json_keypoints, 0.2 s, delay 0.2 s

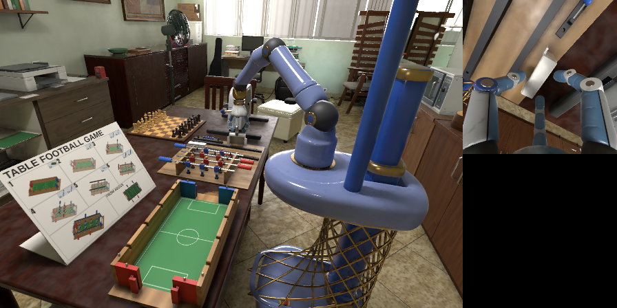R 445 -377 87, -1 5 -100, 12 -99 -5, 54, tips 0 -35 146, 30 17 146, -30 17 147. Base. Camera 130 911 620, 23 -86 -45, -96 -27 3
{"arm": {"points": [445.9, -383.3, 207.1, 440.5, -340.9, 89.1, 449.5, -413.9, 85.4], "thumb": [0.0, -35.0, 146.5], "index": [29.9, 17.2, 146.1], "middle": [-30.3, 17.5, 146.8]}, "base": [0.0, 0.0, 0.000]}

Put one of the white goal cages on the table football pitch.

{"arm": {"points": [445.9, -383.4, 191.9, 440.7, -341.3, 73.8, 449.7, -414.0, 70.2], "thumb": [0.0, -35.6, 146.3], "index": [30.1, 17.4, 146.1], "middle": [-30.1, 17.5, 146.1]}, "base": [0.0, 0.1, 0.000]}
